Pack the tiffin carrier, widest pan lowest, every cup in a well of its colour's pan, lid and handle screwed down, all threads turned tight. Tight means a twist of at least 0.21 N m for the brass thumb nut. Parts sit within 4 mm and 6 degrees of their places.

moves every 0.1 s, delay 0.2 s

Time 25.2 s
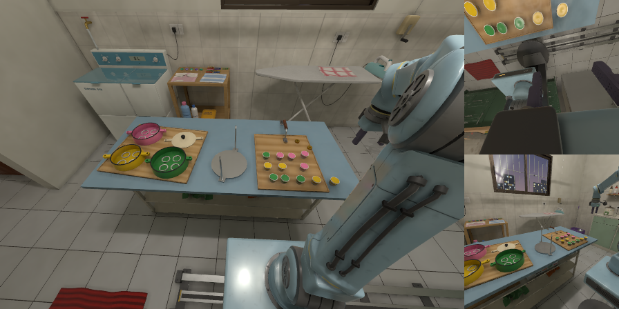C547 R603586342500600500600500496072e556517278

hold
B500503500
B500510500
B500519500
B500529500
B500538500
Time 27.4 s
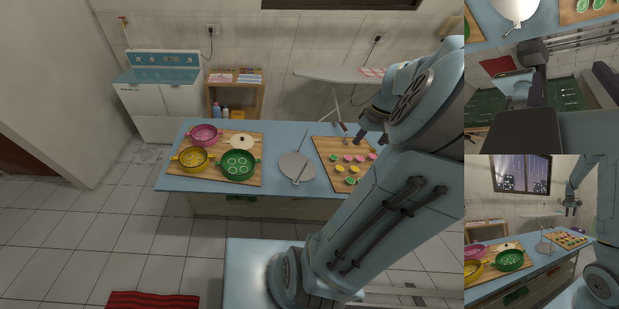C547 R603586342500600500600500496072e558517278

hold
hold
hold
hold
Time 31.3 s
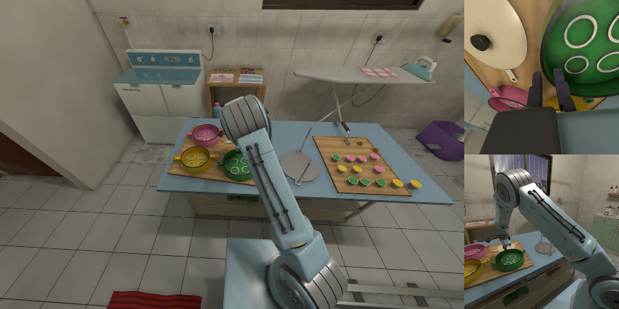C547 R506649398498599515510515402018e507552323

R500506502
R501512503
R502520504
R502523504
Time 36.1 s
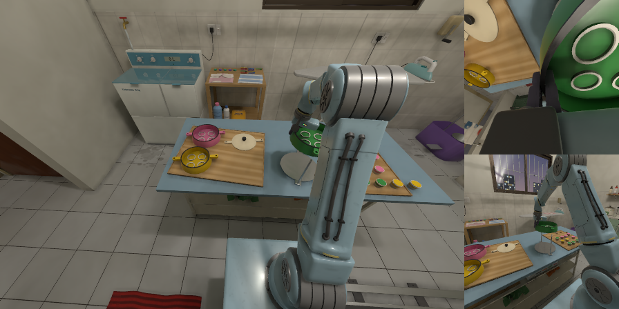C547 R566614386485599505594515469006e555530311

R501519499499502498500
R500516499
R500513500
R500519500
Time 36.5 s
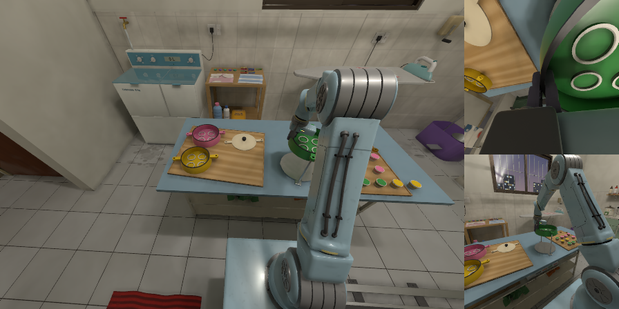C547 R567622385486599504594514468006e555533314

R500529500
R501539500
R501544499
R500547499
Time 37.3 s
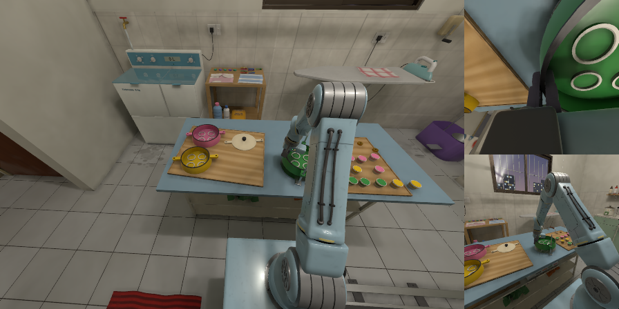C548 R566653386486599504594514468006e558544327

R500507500
R500503500
hold
hold
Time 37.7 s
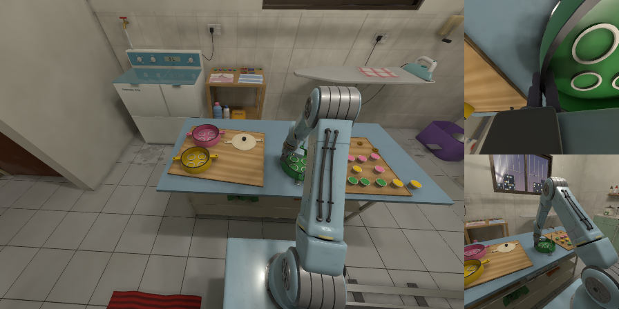C547 R567659386486599504593514467006e559548330

hold
R500499500500500500510
R500500500500500500509
hold
hold
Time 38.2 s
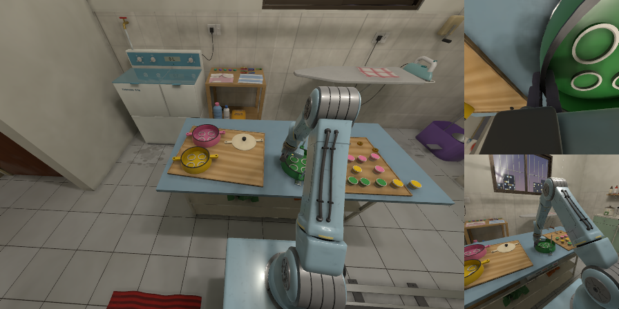C547 R567659386486599504593514467010e559548330

hold
hold
R500492500e495496497
R501483500
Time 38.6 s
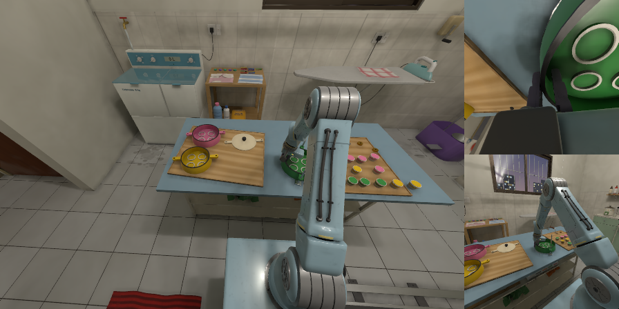C547 R567659386486599504593514467015e559548331

R503475499
R508472499499499500500
R522478500499496499500
R538488502500494497500
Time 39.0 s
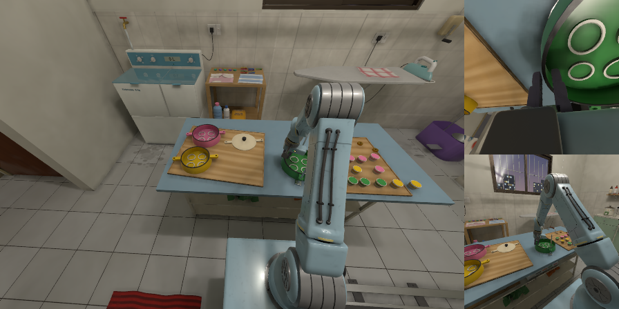C547 R568651385486599504594514468015e557545328

R549495502500493497500
R552498502500492497536
R553500502499492496500
R553502502499493496500
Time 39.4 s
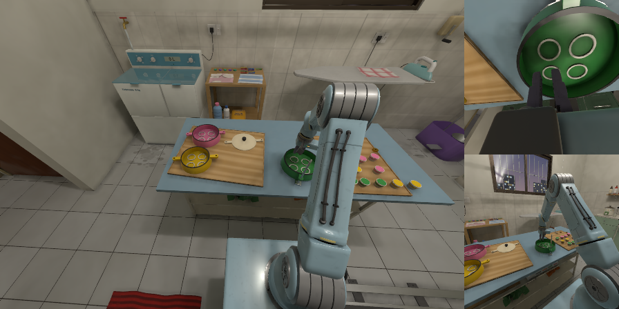C547 R584645386490599502597510476016e564544326

R553503502500494497500
R553504502500495498500
R552504503500495497500
R551505502500494497500
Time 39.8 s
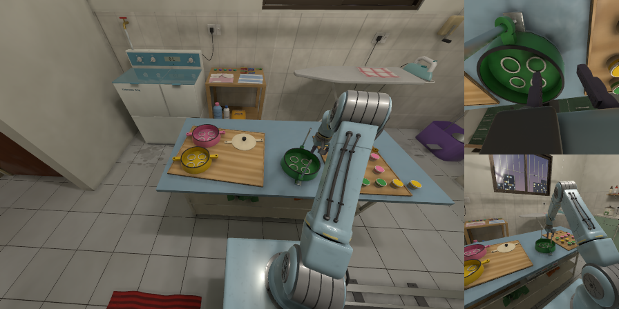C547 R607646388494600501599506486051e575549328

R549506502500494497500
R545508502500495498500
R530509501
R515509500500499499500
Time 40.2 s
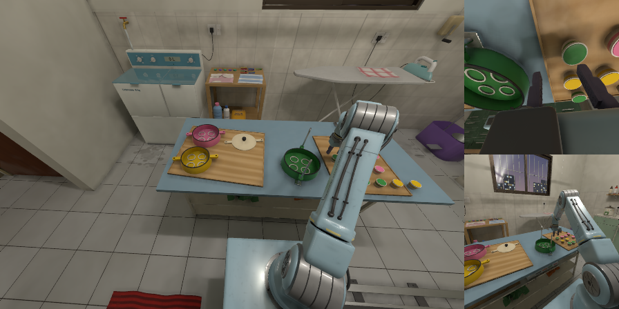C547 R629649389498600500600502495051e587558330

R504506501
R501504501
hold
hold
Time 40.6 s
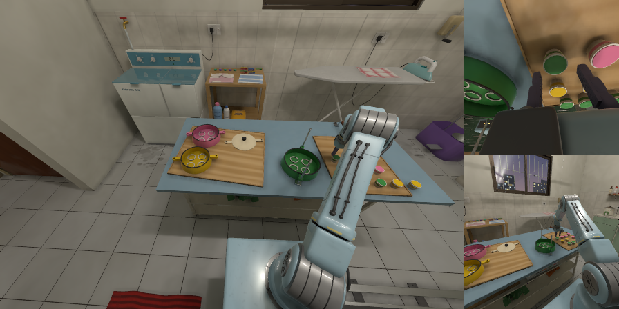C547 R635652389499600500600501497051e593564331

hold
R499507500
R500514499501499499500
R501517499
R501514499500500500500
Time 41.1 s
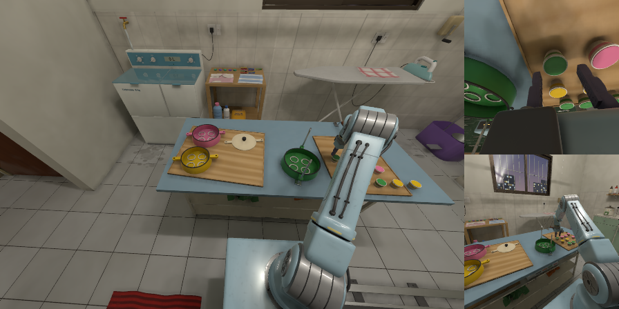C547 R635653389499600500600501497051e593564331

R501510500
R501504501
hold
R500500500
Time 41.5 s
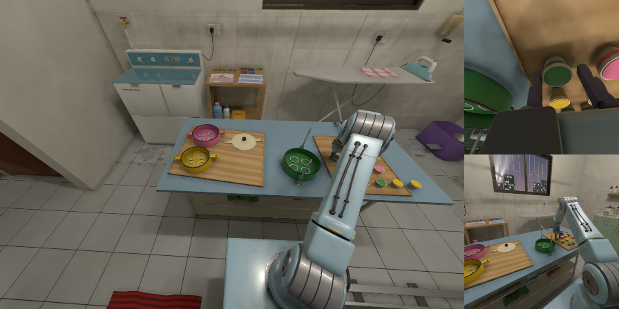C547 R636659389500600500600500497051e594567332

R500500500500500500487
R500500500
hold
hold
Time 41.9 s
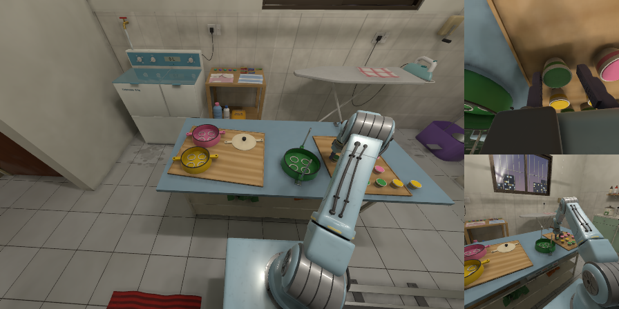C547 R636659389500600501600500497048e594567332

hold
hold
R500493500500500500497
R498484500
R490472499500498500500
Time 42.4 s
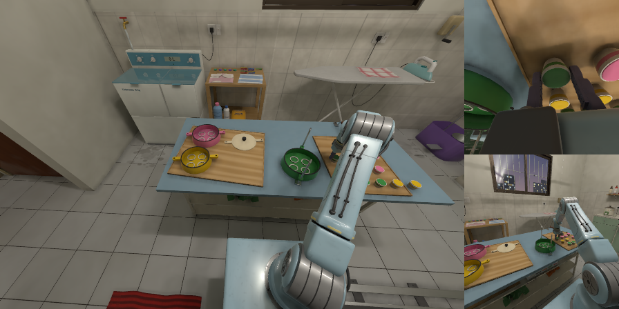C547 R636659389500600501600500497041e594567332

R479466499500496500500
R466470499500495500500
R456481498500495500500
R451489498500495500500
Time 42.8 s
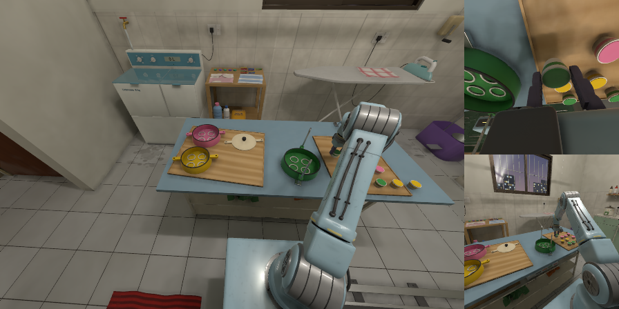C547 R629647389500600501600500501040e590560329

R449493498500495500500
R449498499499495500500
R449501499499494500500e471488499
R448506499500494501500e472490500
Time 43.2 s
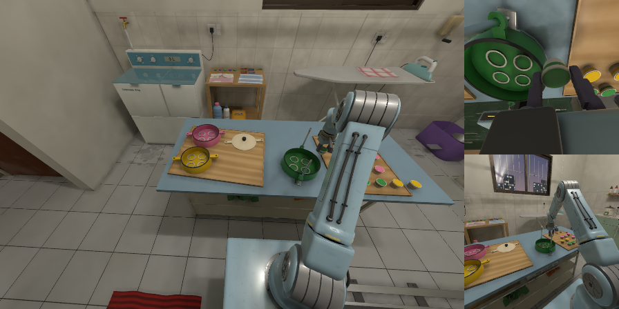C547 R608643388500600501600500509040e578549326

R450510498500494501500
R459518499500494500500
R467524499500495500500
R481522499
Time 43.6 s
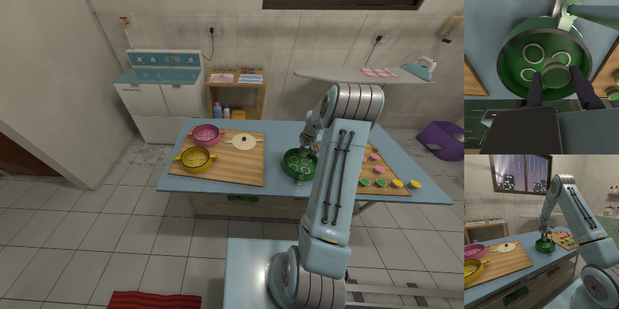C547 R586646387499600501598500518040e566544326

R494516500500499500500
R500509500
R500504500
hold
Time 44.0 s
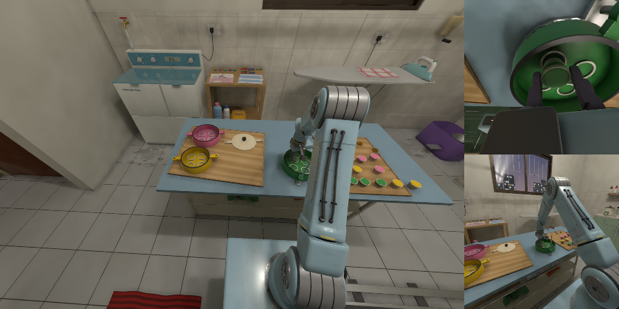C547 R579655386500600500598500521040e562547329

hold
hold
R501503501
R501507501
R500507500499499500500
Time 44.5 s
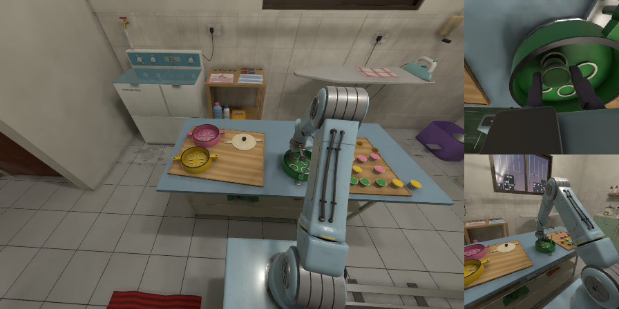C547 R579655386500600501598500521040e563548330

R500504500499499500506
R500502500500500500500
hold
hold
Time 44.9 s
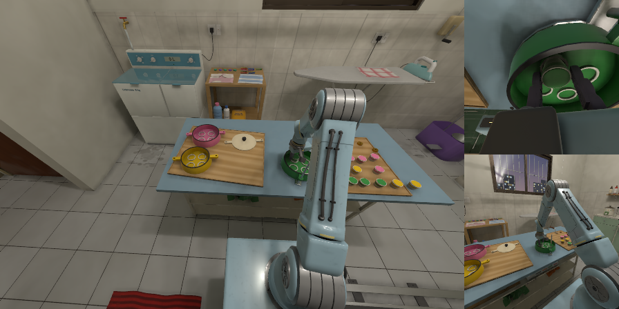C547 R580658387500600500598500522045e563549331

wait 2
R499492500
R501483498500499500500
R514479490500496500500
R530481481500493500500
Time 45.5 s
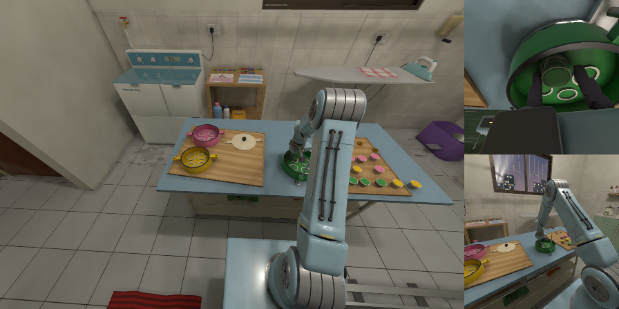C548 R579657386499600500598501522046e563549330

R541486475500491500500
R544491471500490500505
R546494470500490500500
R547496469500491500500
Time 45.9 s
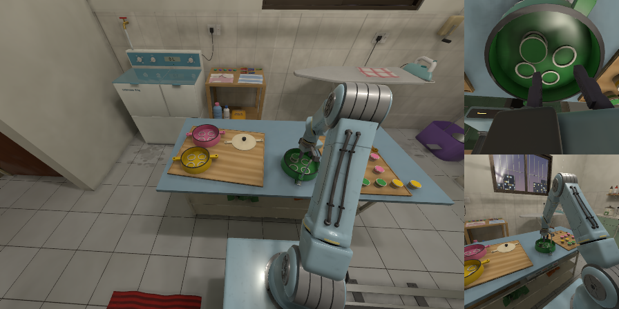C547 R591649380500600500595500531046e569543323

R547499470500492500500
R546501470500492500500
R546502470500492500500
R547504470500492500500
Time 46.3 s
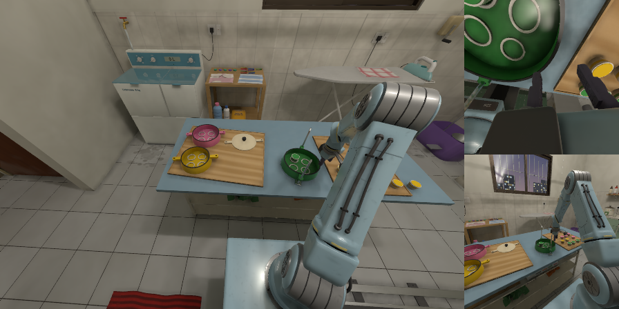C547 R611647367500600500590500544051e582540315

R545506471500493500500
R540507473500493500500
R529508481500495500500
R517509489500497500500
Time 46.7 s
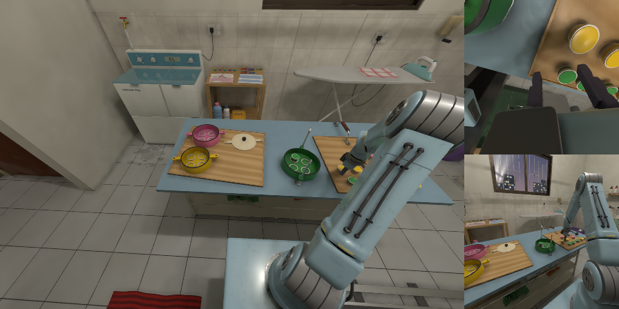C547 R631649354500600500584500554051e594541307

R506507497
R502503499
hold
R499501500
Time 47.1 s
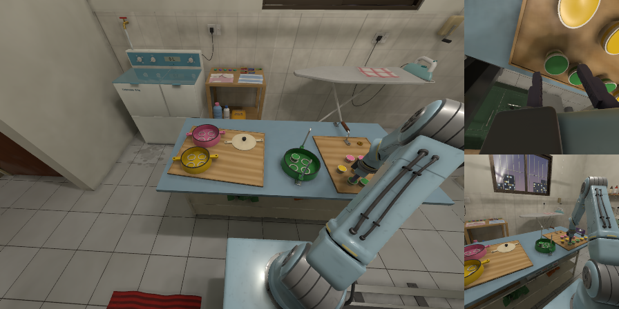C547 R640652348499600500581500559051e601544305

hold
hold
hold
R501507500
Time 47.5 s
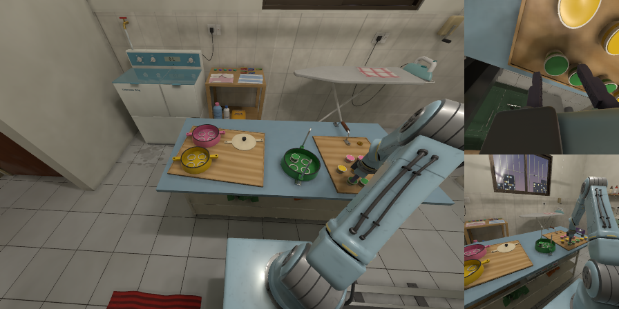C547 R640653348500600500581500558051e601544305

R501513501
R501515501
R501513501
R501510501
